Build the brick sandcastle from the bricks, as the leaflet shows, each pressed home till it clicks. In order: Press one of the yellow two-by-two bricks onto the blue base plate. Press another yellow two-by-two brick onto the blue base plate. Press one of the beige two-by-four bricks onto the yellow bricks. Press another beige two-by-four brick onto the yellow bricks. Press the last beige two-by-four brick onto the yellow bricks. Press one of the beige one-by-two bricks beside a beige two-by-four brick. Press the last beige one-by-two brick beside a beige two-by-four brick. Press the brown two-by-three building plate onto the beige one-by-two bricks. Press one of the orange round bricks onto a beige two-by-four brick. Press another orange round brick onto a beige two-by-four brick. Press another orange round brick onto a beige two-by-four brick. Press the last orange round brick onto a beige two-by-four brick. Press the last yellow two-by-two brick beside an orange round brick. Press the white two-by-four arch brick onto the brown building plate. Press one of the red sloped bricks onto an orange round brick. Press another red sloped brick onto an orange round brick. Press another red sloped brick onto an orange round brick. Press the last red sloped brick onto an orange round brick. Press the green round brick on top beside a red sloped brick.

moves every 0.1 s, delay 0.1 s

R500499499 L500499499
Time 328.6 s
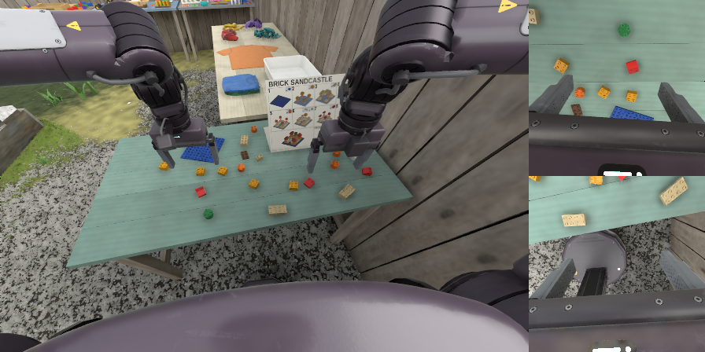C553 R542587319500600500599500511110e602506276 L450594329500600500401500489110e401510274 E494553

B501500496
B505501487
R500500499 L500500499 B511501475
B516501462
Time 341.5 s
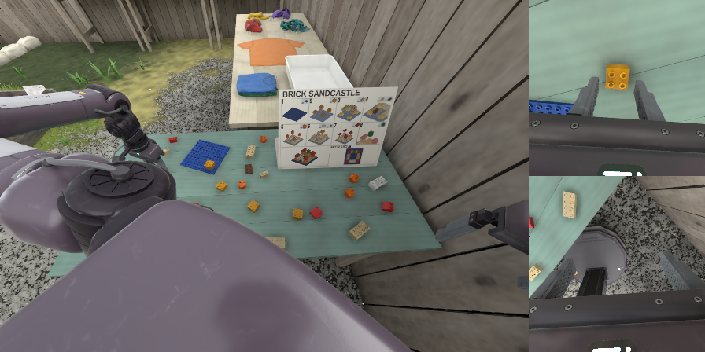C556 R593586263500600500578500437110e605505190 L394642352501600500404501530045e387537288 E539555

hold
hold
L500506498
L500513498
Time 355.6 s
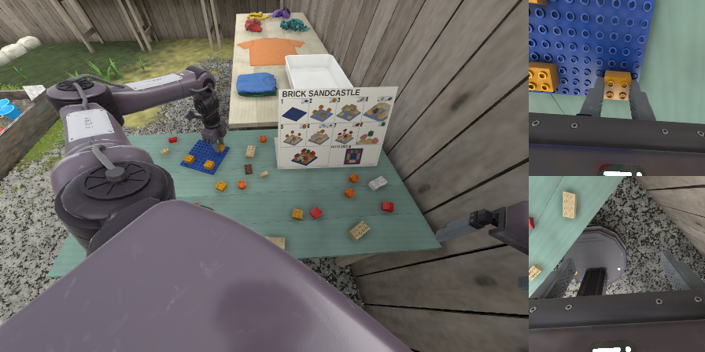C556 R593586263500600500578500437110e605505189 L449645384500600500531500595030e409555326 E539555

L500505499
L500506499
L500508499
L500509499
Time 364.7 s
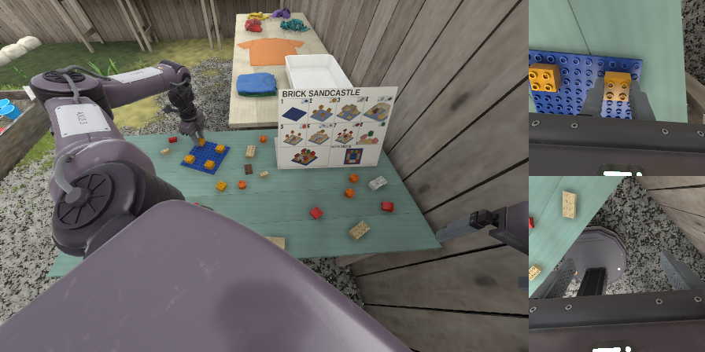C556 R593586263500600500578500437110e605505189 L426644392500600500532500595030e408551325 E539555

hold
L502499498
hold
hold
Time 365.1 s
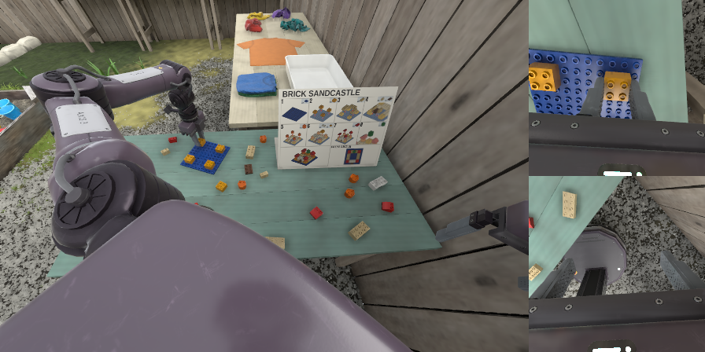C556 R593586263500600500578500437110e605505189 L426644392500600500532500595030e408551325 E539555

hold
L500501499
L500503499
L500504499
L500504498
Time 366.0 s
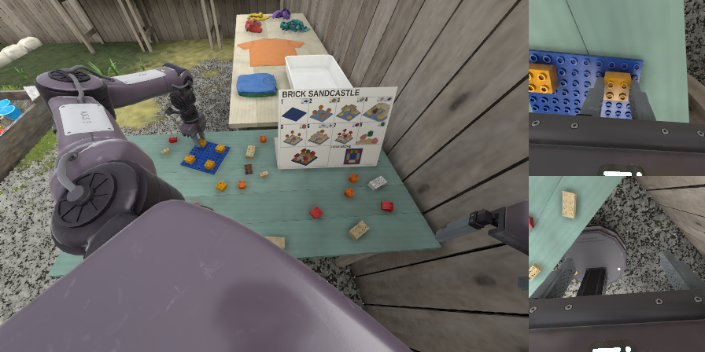C556 R593586263500600500578500437110e605505190 L426646393500600500531500595030e409551326 E539555

L500508498
L500505498
L500504498
hold
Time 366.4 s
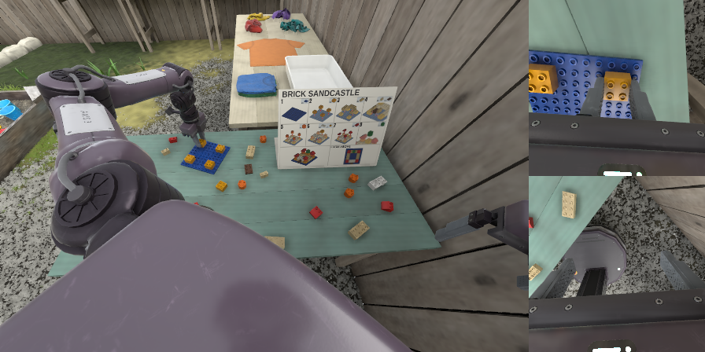C556 R593586263500600500578500437110e605505191 L426646393500600500532500595030e409551326 E539555

hold
L500504498
L500503498
L500500498
L500496498
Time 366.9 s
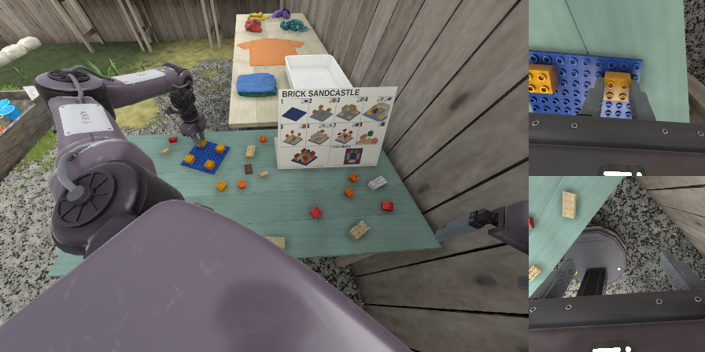C556 R593586263500600500578500437110e605505190 L426646393500600500532500595030e409551326 E539555

hold
L500498498
L500501498
L500503498
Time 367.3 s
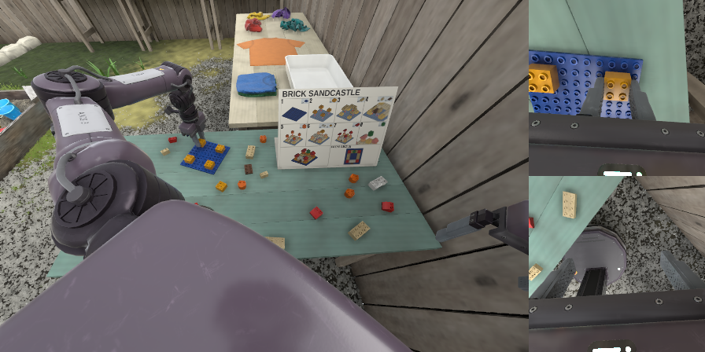C556 R593586263500600500578500437110e605505189 L426645392500600500532500595030e408551325 E539555

L500505499
L500506499
L500508499
L500507499
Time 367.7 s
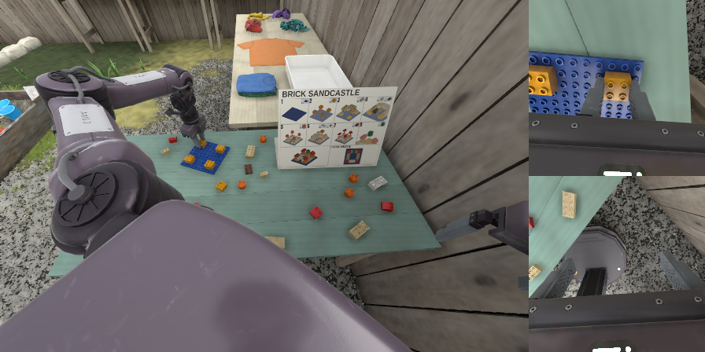C556 R593586263500600500578500437110e605505190 L426647393500600500532500595030e409551326 E539555

L500504499
L499500499
hold
hold
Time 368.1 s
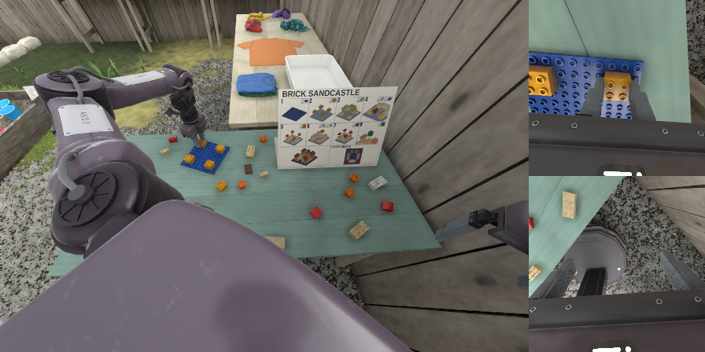C556 R593586263500600500578500437110e605505190 L426647392500600500532500595030e408551325 E539555

L500500498
hold
L500500498500500500515
hold
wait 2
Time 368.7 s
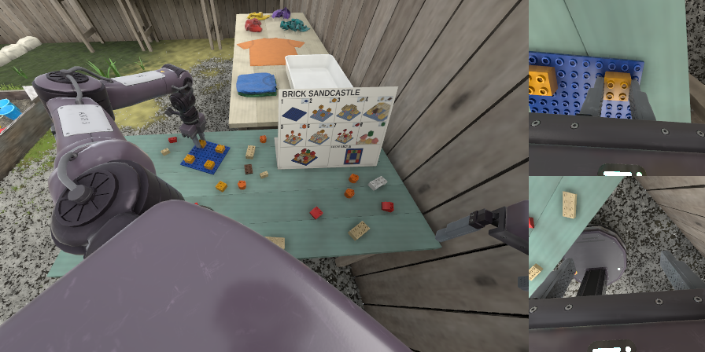C556 R593586263500600500578500437110e605505190 L426647392500600500532500595030e408551325 E539555

hold
hold
L501496499
L501485499
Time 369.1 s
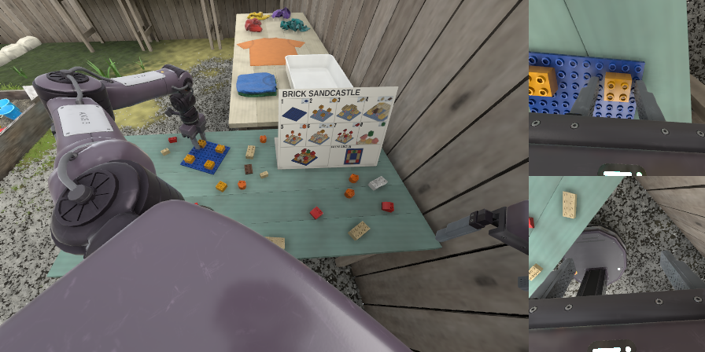C556 R593586263500600500578500437110e605505189 L426647392500600500532500595045e408551325 E539555

L502476498500501500500
L511479496500507500500
L523487494500516500500
L536493492500525500500
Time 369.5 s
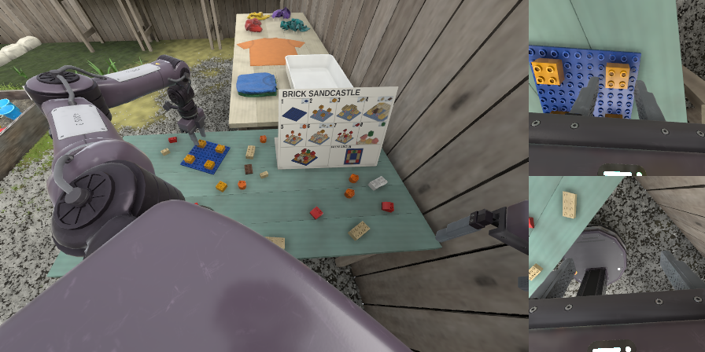C556 R593586263500600500578500437110e605505189 L428640392500600500537500593045e407551324 E539555

L547496490500532500500
L551498489500535500500e516493512
L551499488500536500500e520492514
L551500489500536500500e523492516
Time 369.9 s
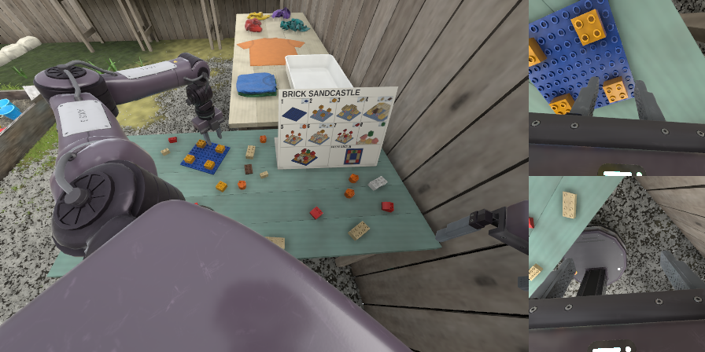C556 R593586263500600500578500437110e605505189 L447638388500600500574500568045e411549327 E539555

L550501489500535500500
L551502488500535500500
L549504489500534499500
L540506491500528499500
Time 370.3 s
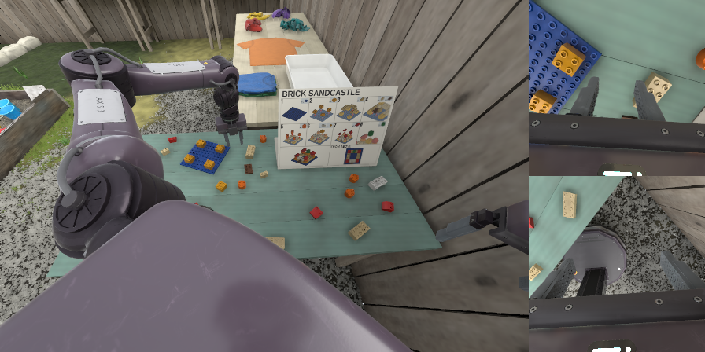C556 R593586263500600500578500437110e604505189 L469639384499600500598501519045e421546334 E539555

L529507493500520500500
L515504495500510500500
hold
L499499499
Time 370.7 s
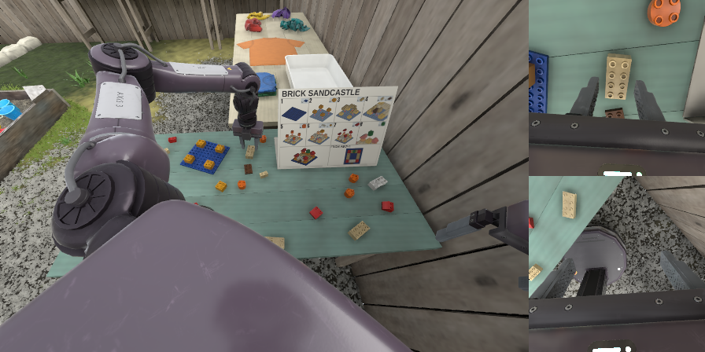C556 R593586263500600500578500437110e604505189 L483642381499600500599501487045e429545338 E539555

hold
hold
hold
hold
L499499499
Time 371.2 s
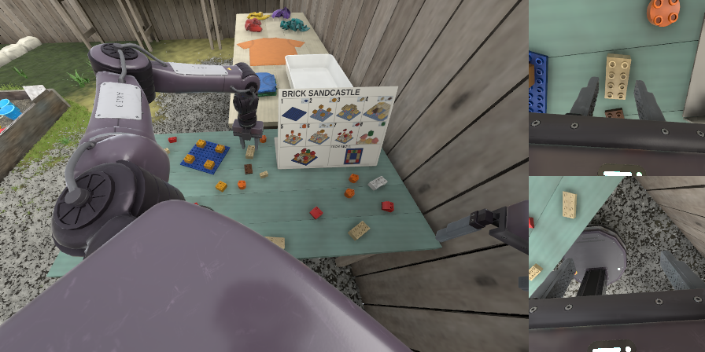C556 R593586263500600500578500437110e604505189 L483642381500600500599500487045e429545338 E539555

hold
hold
hold
L500506499
L500513498
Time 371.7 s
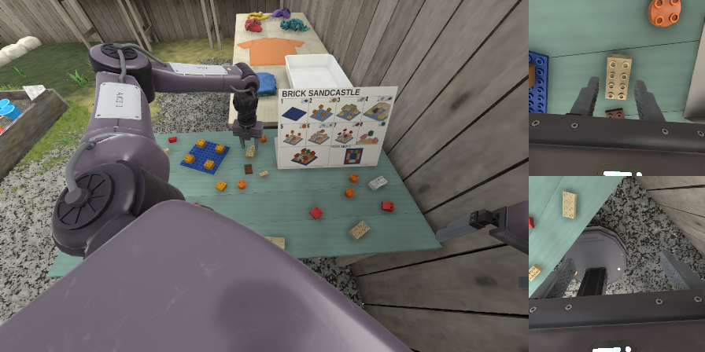C556 R593586263500600500578500437110e604505189 L482642381500600500599500487045e429545338 E539555

L500514498
L500511499
L500506499
hold
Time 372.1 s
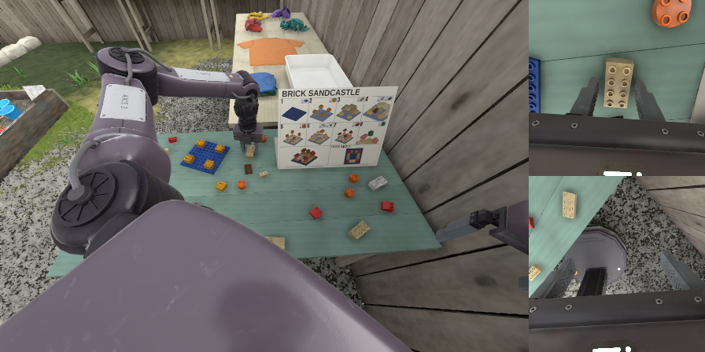C556 R593586263500600500578500437110e604505189 L482648381500600500599500487045e430547338 E539555

hold
L500498499500500500460
L500499499500500500460
L500499499501500500460
L500499499501500500460
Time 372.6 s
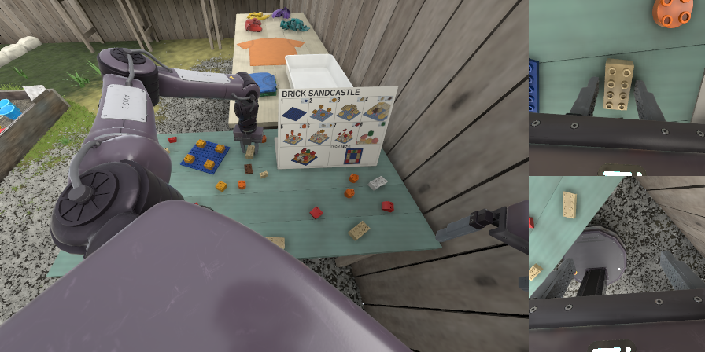C556 R593586263500600500578500437110e604505189 L482648381500600500599500487040e430547339 E539555

hold
hold
L500498498
L500494498
L498488498500501500500
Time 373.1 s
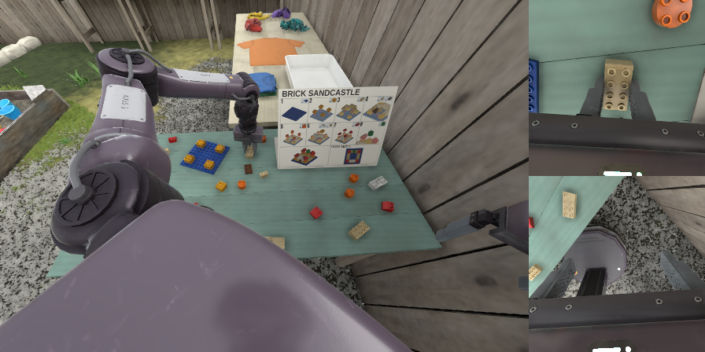C556 R593586263500600500578500437110e604505189 L482648381500600500599500487030e430547338 E539555

L488483497500502500500
L474480494500504500500
L459482490500506500500
L448485488500508500500
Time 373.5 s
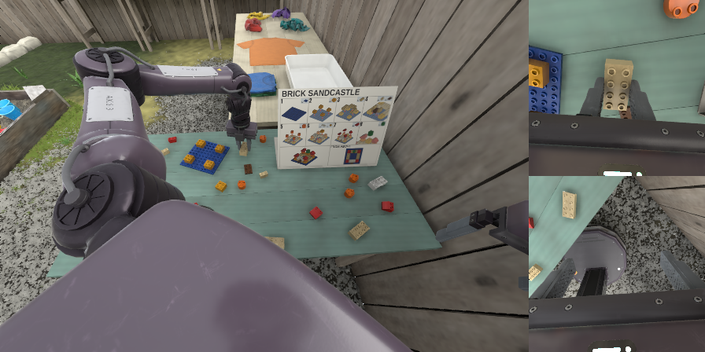C556 R593586263500600500578500437110e604505189 L474640379500600501598500483030e423546335 E539555

L443490487499508500500
L445494488499508500500
L456502490500507500500
L469507493500505501500
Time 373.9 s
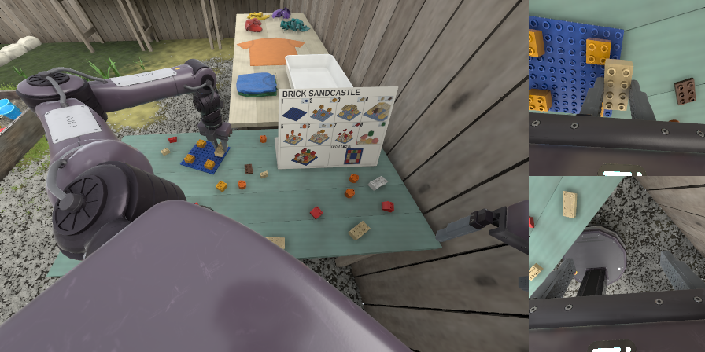C556 R593586263500600500578500437110e605505189 L451637374501600500596499471030e405550322 E539555

L484506495
hold
hold
hold
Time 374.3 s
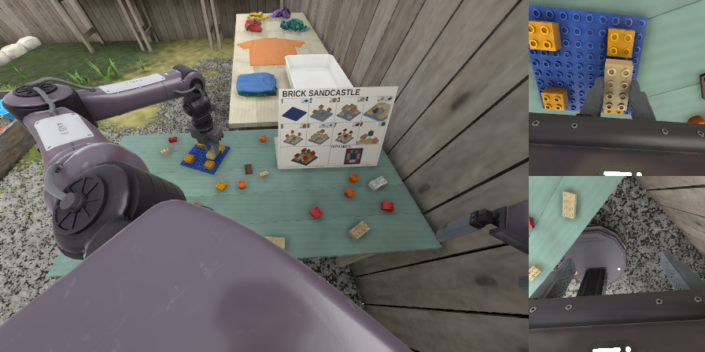C556 R593586263500600500578500437110e605505190 L445639373500600500595500468030e401553317 E539555

L500505499
L500510499
L500507499
hold
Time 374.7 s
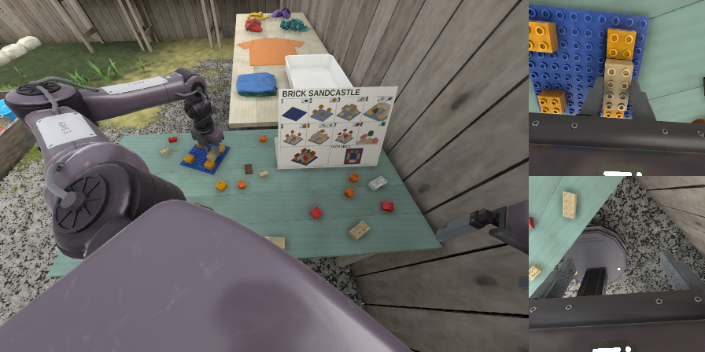C556 R593586263500600500578500437110e605505190 L445642373500600499595500468030e401553318 E539555

hold
L500500500497500501500
L500498500494500502500
L501498501495500502500
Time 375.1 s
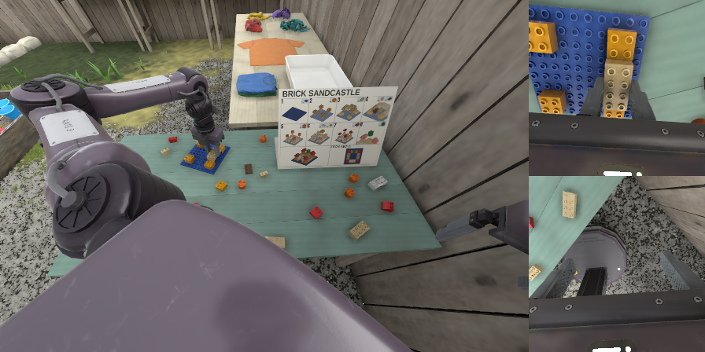C556 R593586263500600500578500437110e605505190 L445642373499600496595500468030e403552320 E539555

L501498501
hold
L500499499501500499500
L500500498505500498500
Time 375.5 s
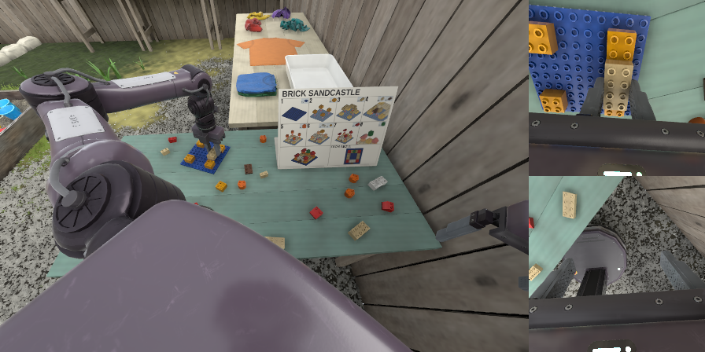C556 R593586263500600500578500437110e605505189 L445642374498600493595500468030e405551322 E539555

L500501498508500498500
L500501498506500498500
L500501498
hold
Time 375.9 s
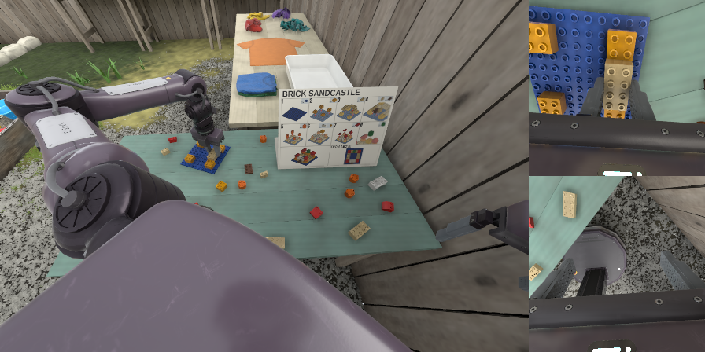C556 R593586263500600500578500437110e605505190 L445643374500600501595500468030e401553318 E539555

hold
hold
hold
L500503499
L500507499
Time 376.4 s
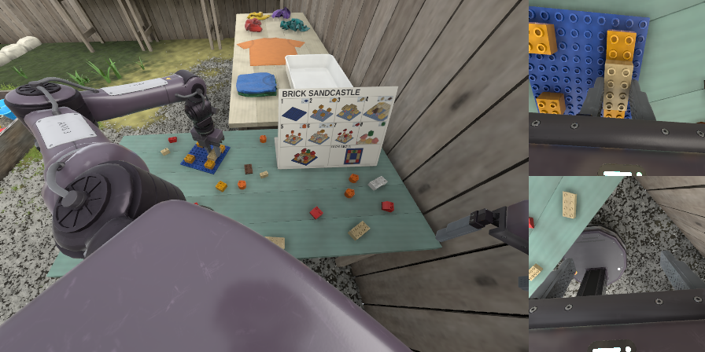C556 R593586263500600500578500437110e605505189 L445643373500600501595500468030e401553318 E539555

L500507499
L500505499
L500506498
L500509498
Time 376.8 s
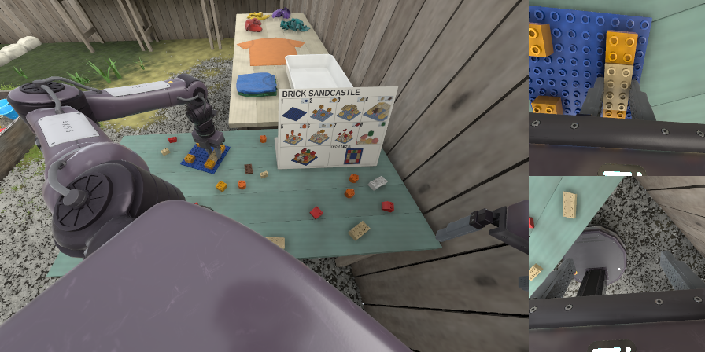C556 R593586263500600500578500437110e605505190 L445646374500600501595500468030e402553319 E539555

L500512498
L500513498
L500506498
L499501498
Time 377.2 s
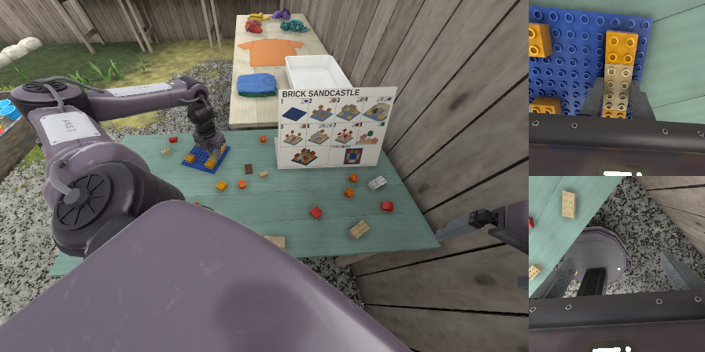C556 R593586264500600500578500437110e605505191 L445647375500600502595500468030e402553320 E539555

L499500498
L500500498
hold
hold
